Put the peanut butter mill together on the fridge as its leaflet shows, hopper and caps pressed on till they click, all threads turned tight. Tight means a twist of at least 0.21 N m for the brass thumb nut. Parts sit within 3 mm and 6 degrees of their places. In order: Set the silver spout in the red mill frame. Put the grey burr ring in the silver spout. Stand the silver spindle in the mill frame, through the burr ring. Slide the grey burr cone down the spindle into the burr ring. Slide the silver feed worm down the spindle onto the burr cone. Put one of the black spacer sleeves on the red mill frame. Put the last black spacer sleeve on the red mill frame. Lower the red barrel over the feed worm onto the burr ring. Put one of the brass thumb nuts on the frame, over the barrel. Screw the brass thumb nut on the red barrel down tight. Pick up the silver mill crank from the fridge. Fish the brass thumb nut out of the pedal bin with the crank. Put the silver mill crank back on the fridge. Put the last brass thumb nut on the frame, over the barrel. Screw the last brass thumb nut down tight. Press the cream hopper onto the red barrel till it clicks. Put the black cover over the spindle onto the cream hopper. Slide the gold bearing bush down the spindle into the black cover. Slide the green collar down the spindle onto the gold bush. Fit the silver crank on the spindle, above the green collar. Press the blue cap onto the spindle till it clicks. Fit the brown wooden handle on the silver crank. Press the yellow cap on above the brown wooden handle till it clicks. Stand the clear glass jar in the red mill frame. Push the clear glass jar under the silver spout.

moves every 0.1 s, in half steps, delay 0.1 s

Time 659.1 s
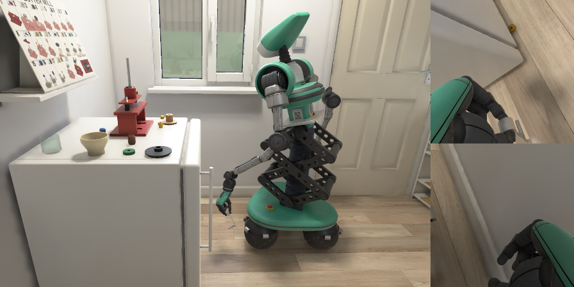C521 R666725727508599489439514578009t515530624i515565625m506544574r490540566l479539560e690592706 L521732595543590487589461522001t516464624i516441625m507455562r489457556l478458551e579621583

B524505446
B527506440
B525505443
B520504454
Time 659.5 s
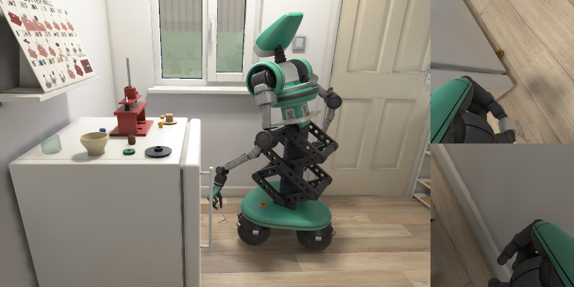C521 R668725724507599488450514586009t515530624i515565625m506544574r490540566l479539560e690592699 L507732612541589481591460510001t516464624i516441625m507455562r489457556l478458551e561621594

B511503473
hold
hold
hold
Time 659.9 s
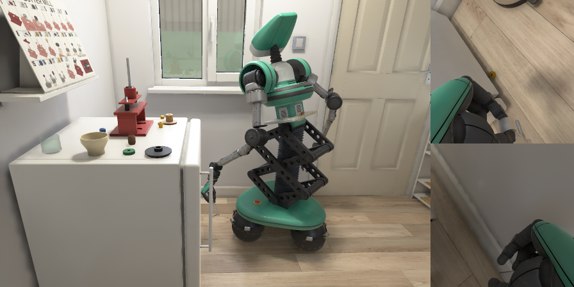C521 R670725722506599488456514589009t515530624i515565625m506544574r490540566l479539560e690592696 L501732621539589478592460503001t516464624i516441625m507455562r489457556l478458551e556621598

hold
hold
R502504499 L502504499
R505516496e496516488 L505518496t502490497e508520507
